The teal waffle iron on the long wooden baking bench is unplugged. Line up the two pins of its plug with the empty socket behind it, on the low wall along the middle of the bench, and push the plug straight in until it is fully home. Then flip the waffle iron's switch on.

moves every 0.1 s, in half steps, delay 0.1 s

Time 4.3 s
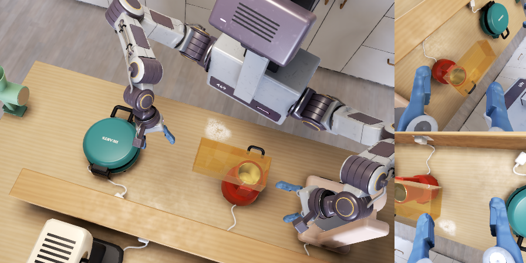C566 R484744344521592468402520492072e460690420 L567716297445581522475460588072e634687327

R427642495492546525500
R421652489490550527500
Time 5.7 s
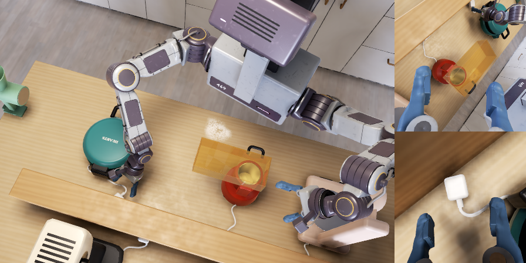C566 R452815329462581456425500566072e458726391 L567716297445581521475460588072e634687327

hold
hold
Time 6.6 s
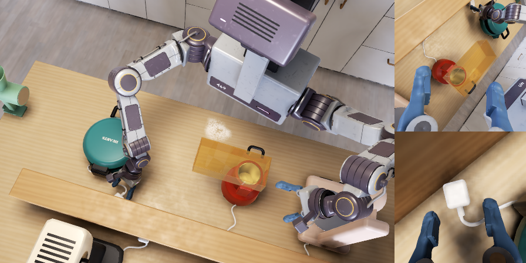C566 R449819326462582457425500566049e460730388 L567716297445581521475460588072e634687327

R482528478502500498500
R486522481502500498500
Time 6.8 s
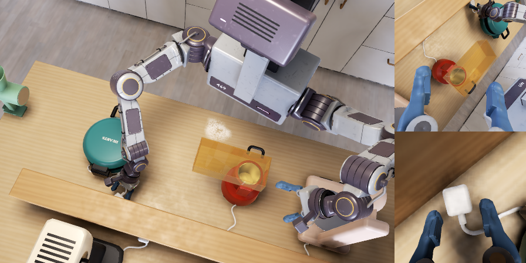C566 R448821324463582458425500566049e461732387 L567716297445581521475460588072e634687327

R491514487
R495508492
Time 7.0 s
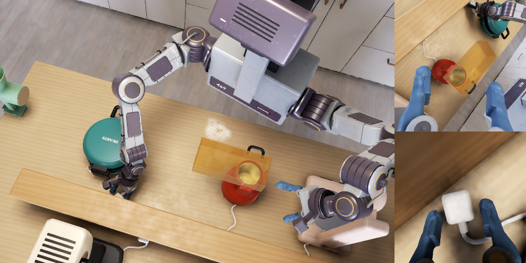C566 R446823322463583458425500566049e462734386 L567716297445581521475460588072e634687327

hold
hold
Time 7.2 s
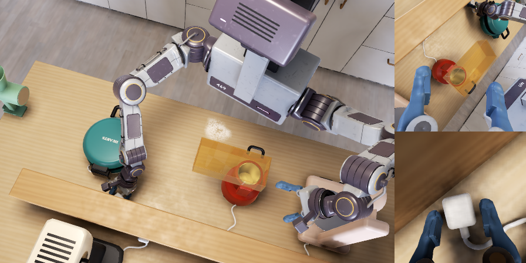C566 R446824322463583458425500566049e462734385 L567716297445581521475460588072e634687327

R500500500500500500460
R500500500500500500460
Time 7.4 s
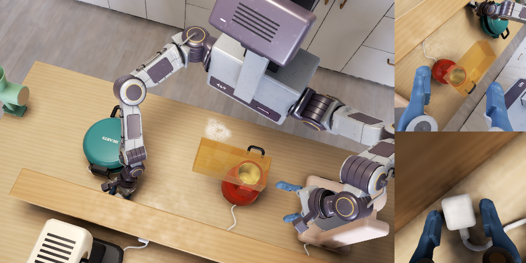C566 R446824322463583458425500566049e462734385 L567716297445581522475460588072e634687327

R500500500500500500460
hold
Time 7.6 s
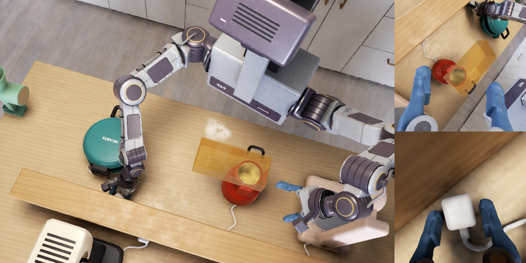C566 R446824322463583458425500566042e462734385 L567716297445581522475460588072e634687327

R500500500500500500460
R500500500500500500464
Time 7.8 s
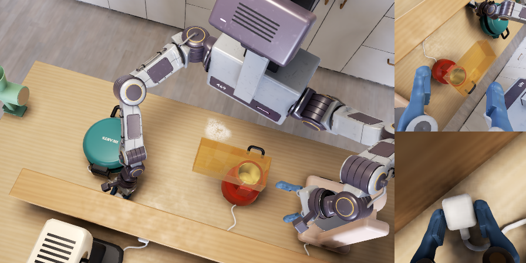C566 R446824322463583458425500566035e462734385 L567716297445581522475460588072e634687327

hold
hold
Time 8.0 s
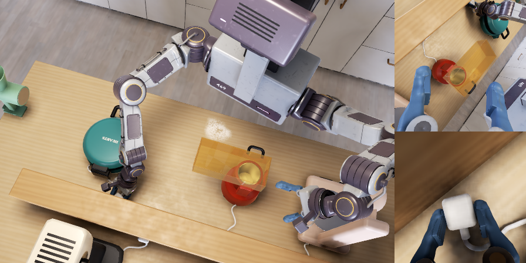C566 R446824322463583458425500566035e462734385 L567716297445581522475460588072e634687327

hold
hold
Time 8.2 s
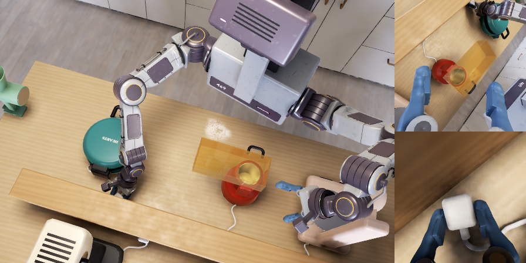C566 R446824322463583458425500566034e462734385 L567716297445581522475460588072e634687327

R496494504
R493486509496498502500
R483468516492496505500
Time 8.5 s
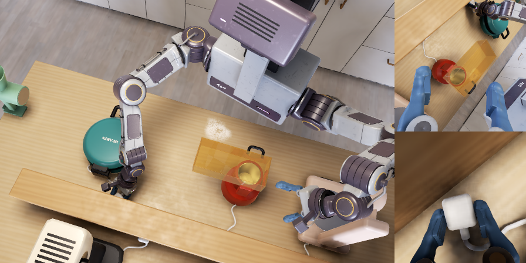C566 R446824322463583458425500566034e462734386 L567716297445581522475460588072e634687327

R476450520485492507500
R466426523477488512500
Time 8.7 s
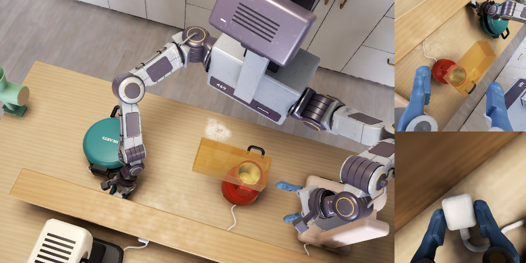C566 R445821323463581456424501565034e459731389 L567716297445581522475460588072e634687327

R458410528471484517500
R447402531468480519500
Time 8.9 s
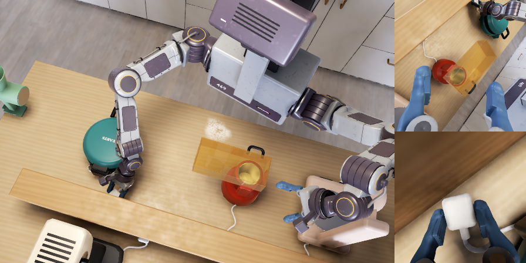C566 R442815325462577449422502562034e456727395 L567716297445581522475460588072e634687327

R439402532466480521500
R427408535466480521500
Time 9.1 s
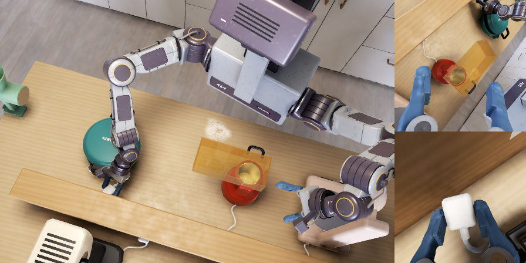C566 R438807327461570441419503558034e452723403 L567716297445581522475460588072e634687327

R417414536466480519500
R407422539466480519500
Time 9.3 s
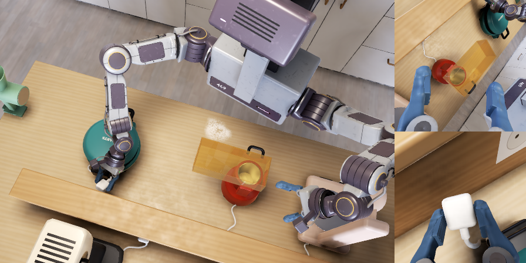C566 R433801330461563432415504553035e449721412 L567716297445581522475459588072e634687327

R401426539466480519500
R398448532466482521500
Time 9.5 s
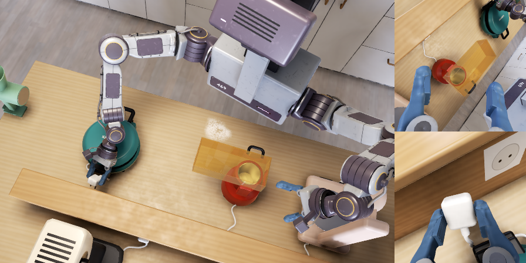C566 R426795333462554425412505548034e448721419 L567716297445581522475460588072e634687327

R400476523464482521500
R406510509464482521500
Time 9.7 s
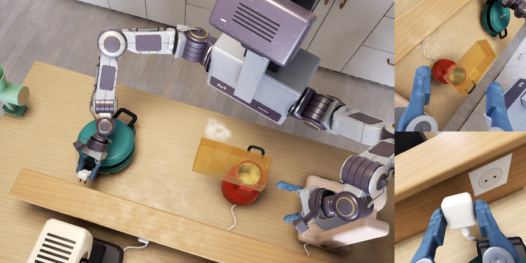C566 R418792336464546419410504543035e447725423 L567716297445581522475459588072e634687327

R415532496464480521500
R430544486468480521500
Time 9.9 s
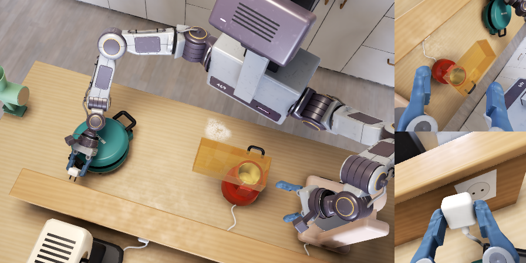C566 R410793337466535413408504538034e447732420 L567716297445581521475460588072e634687327

R446540483472482519500
R466526485477488514500
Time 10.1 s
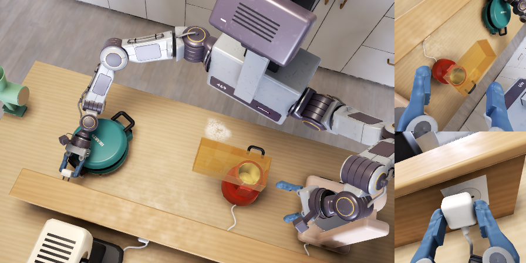C566 R404797335470526408405502532034e450744415 L567716297445581521475460588072e634687327

R481516492485494509500
hold
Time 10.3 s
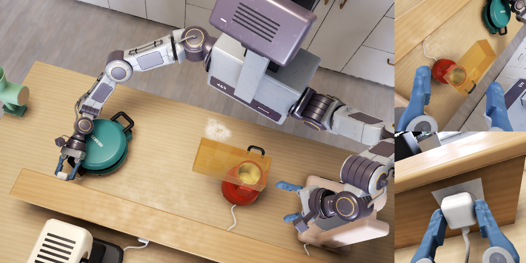C566 R402798334472524407405503530034e451748413 L567716297445581521475460588072e634687327

R500508500
hold
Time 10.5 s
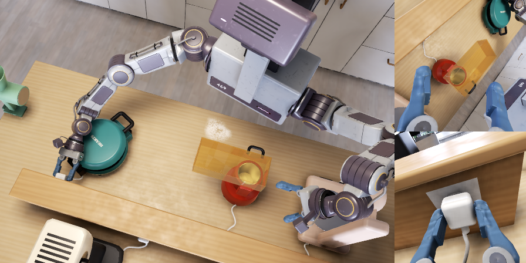C566 R401799334472523407405503530034e452750413 L567716297445581521475460588072e634687327

hold
hold
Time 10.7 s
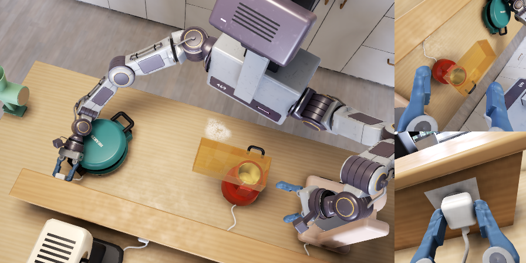C566 R401799334471522407405503530034e452750412 L567716297445581521475460588072e634687327

R504500502497496508500
R504498502505496506500
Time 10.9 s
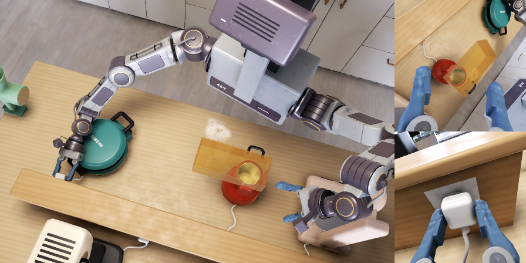C566 R401799334472523407405502530034e452750412 L567716297445581521475460588072e634687327

R506500501518498502500
R508506503530500497500
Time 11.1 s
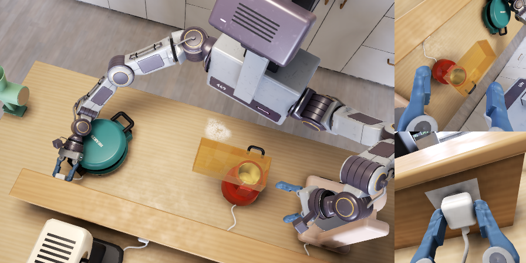C566 R401799333473525407404501528034e451748412 L567716297445581521475460588072e634687327

R509510505536504495500
R509512505531504493500
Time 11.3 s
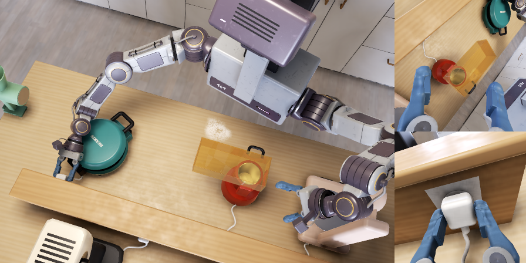C566 R402800334472534410404499529034e450742413 L567716297445581522475460588072e634687327

R508510503522502494500
hold
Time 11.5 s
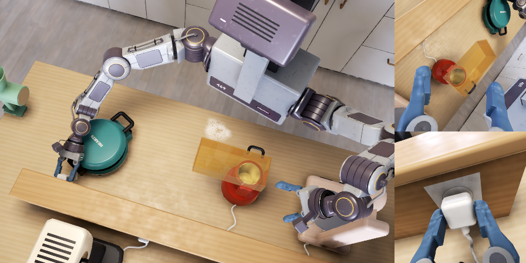C566 R402801334472541413405499530034e449738413 L567716297445581521475460588072e634687327

R502504502506500499500
hold
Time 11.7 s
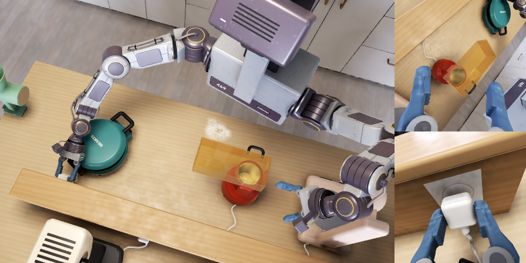C566 R403801334472543414405499530034e449737413 L567716297445581522475460588072e634687327

hold
hold
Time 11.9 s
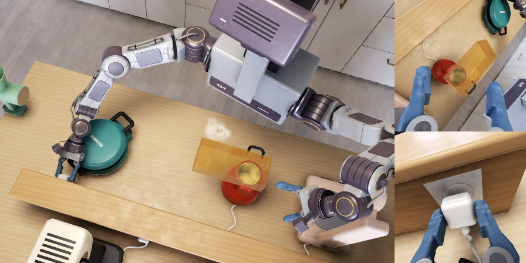C566 R403801334472543414405498530034e449737413 L567716297445581521475460588072e634687327

R500502498
R497504494
R497504490
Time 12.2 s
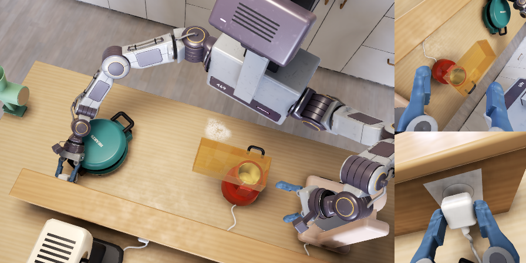C566 R402801334472543414405498530034e449737412 L567716297445581521475460588072e634687327

R497504488
hold
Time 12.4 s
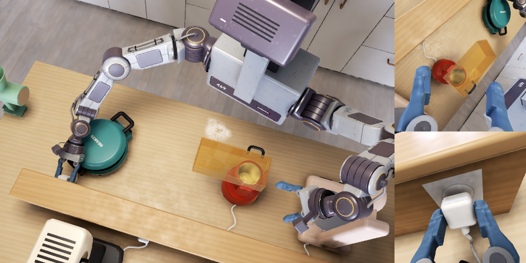C566 R402801332472543414405498530034e449738411 L567716297445581521475460588072e634687327

hold
hold
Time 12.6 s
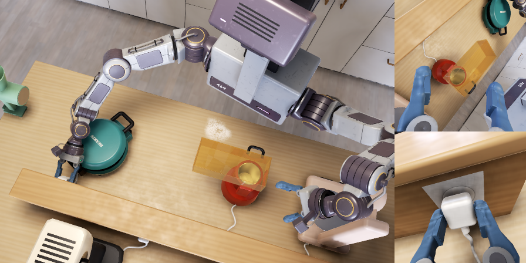C566 R402802332472543414405498530034e450738411 L567716297445581521475460588072e634687327

hold
R497500494
R497500490
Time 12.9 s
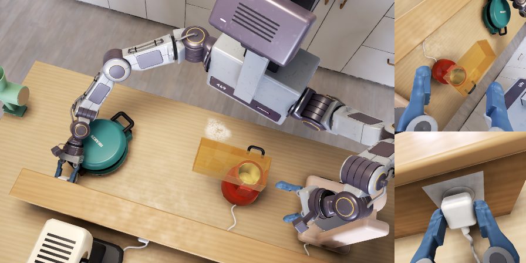C566 R402802332472543414405498530034e450738411 L567716297445581521475460588072e634687327

R497500488
R497500490
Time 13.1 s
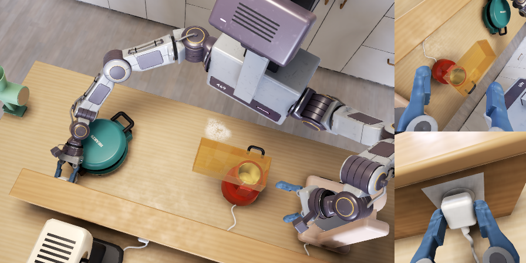C566 R402802331472543414405498530034e450739410 L567716297445581521475460588072e634687327

hold
R497502494502500500500
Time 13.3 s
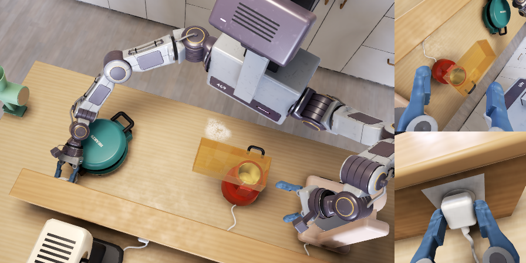C566 R402802331472543414405498530034e450739410 L567716297445581522475460588072e634687327

R497506494506500499500
R498512496512500497500
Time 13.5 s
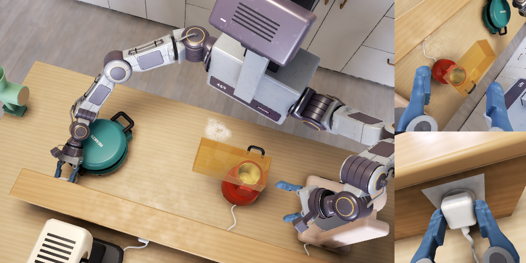C566 R402802331472543414405498530034e450739410 L567716297445581522475460588072e634687327

R498516496516500495500
R498520496518500494500
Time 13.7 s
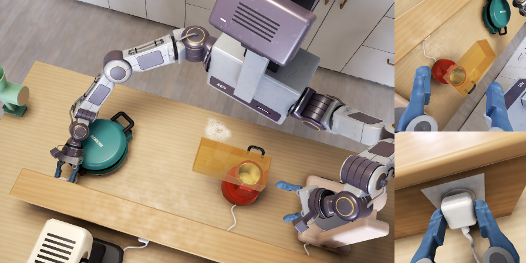C566 R402802331473547416405498530035e450738409 L567716297445581522475460588072e634687327

R498520496518502494500
R497520494518502494500
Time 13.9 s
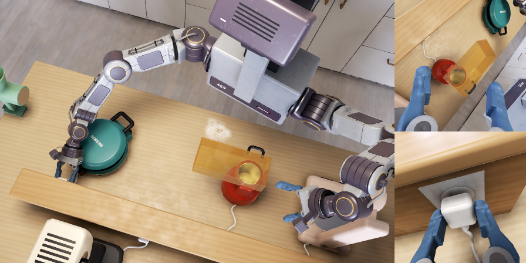C566 R402804331474550418405499530035e450738408 L567716297445581522475460588072e634687327

R497516494518502494500
R497514494518502494500
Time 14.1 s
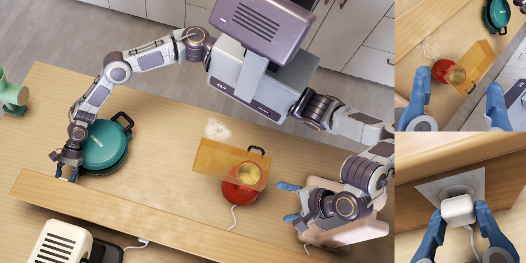C566 R402805330474554420405499530035e451737407 L567716297445581522475460588072e634687327

hold
hold
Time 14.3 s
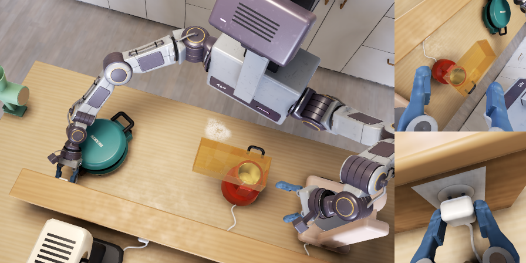C566 R401805330475558422405499530035e451737406 L567716297445581522475460588072e634687327

R500504498
R500500496
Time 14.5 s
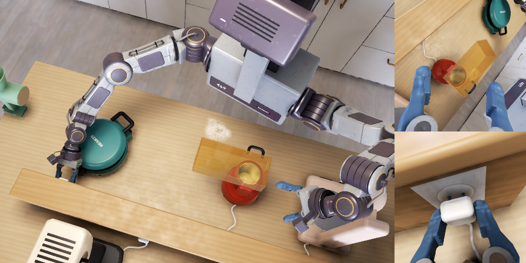C566 R401805330475558423405499530034e451736406 L567716297445581522475460588072e634687327

hold
R500500496502500500500
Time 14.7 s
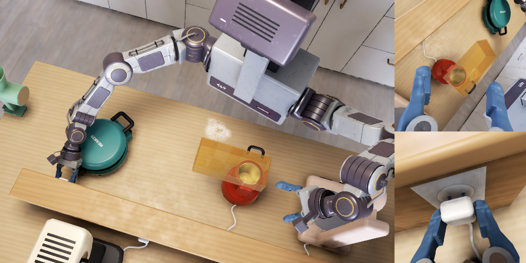C566 R401805330475559423405499531034e451736406 L567716297445581522475460588072e634687327

hold
hold
R497500492
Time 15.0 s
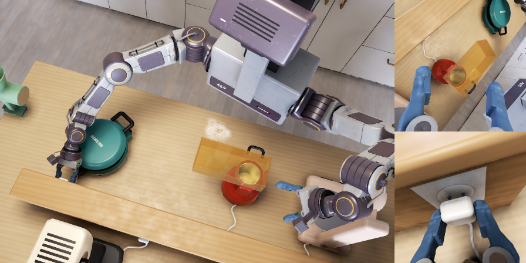C566 R401805330475559423405499531034e451736406 L567716297445581522475460588072e634687327

R497500488
R494500482
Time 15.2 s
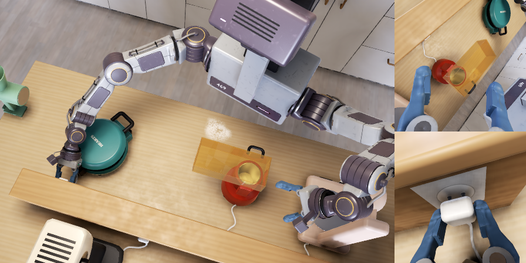C566 R401805330475559423405499530034e451736405 L567716297445581522475460588072e634687327

R494498476
R492498475
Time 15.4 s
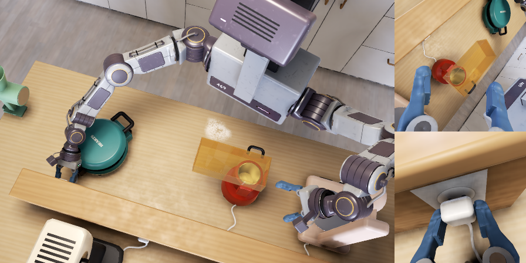C566 R401805329475559423405499530034e452737404 L567716297445581522475460588072e634687327

R491496473
R491496471
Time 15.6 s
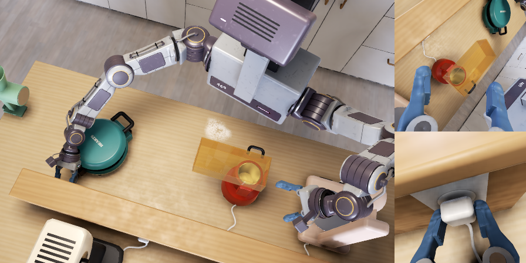C566 R401805328475559423405499530034e452738404 L567716297445581522475459588072e634687327

R491494469
R491494469
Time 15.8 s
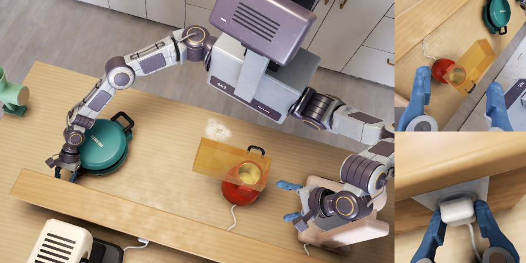C566 R401805327476560424405499530034e453739403 L567716297445581522475459588072e634687327

R492494475
hold
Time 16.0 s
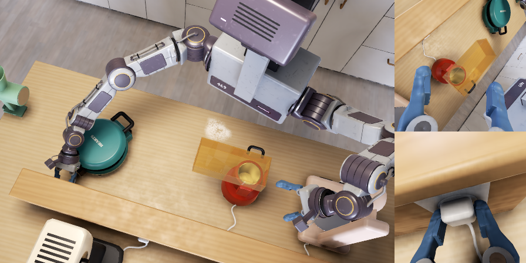C566 R401805327476560424405499530034e453739402 L567716297445581522475459588072e634687327

R492494475
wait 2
R495496484
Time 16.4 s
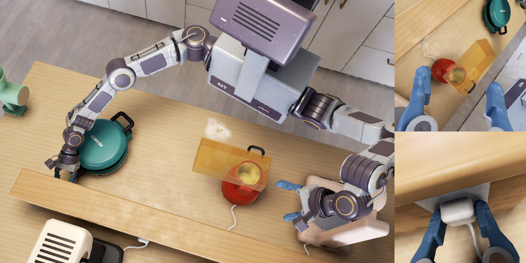C566 R401805327476560424405499530034e453739402 L567716297445581522475459588072e634687327

R497498494
R500498500
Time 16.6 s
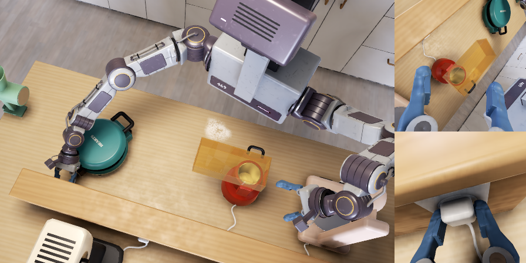C566 R401805327476560424405499530034e452739403 L567716297445581522475459588072e634687327

R500500504
R502500504
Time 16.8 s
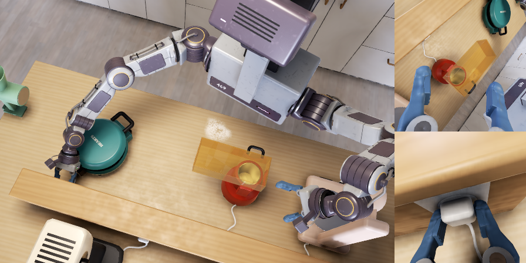C566 R401805327475560424405499530034e452738403 L567716297445581521475460588072e634687327

hold
hold
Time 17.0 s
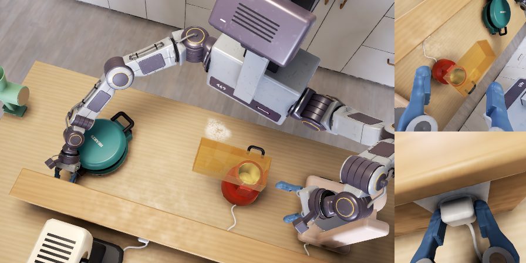C566 R401805327475559423405499530034e452738403 L567716296445581521475460588072e634687327

hold
hold
R502496504500500500500
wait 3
R500502502500500500514
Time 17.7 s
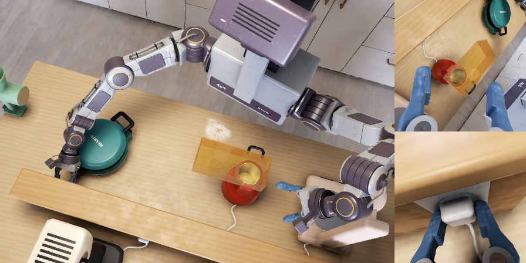C566 R401805327475560424405499531034e452738403 L567716297445581521475460588072e634687327

hold
hold
